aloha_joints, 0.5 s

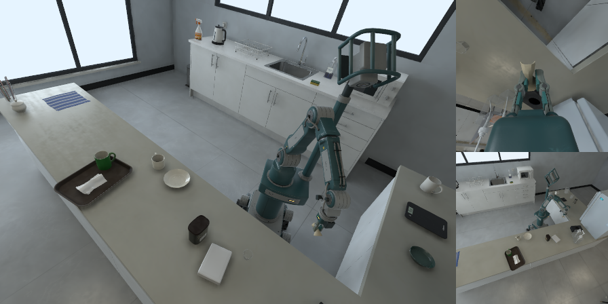R joints -22 14 108 1 58 0, 436 177 231, 0 1 -100, -37 93 1, 10. Base. Camera 1092 -132 1052, -76 -15 -64, -30 95 12
[-0.390, 0.247, 1.885, 0.013, 1.007, 0.003, 0.15, 0.000, 0.000, 0.000]

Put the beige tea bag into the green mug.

[-0.393, 0.248, 1.884, 0.011, 1.007, 0.007, 0.14, -0.001, -0.147, -0.207]
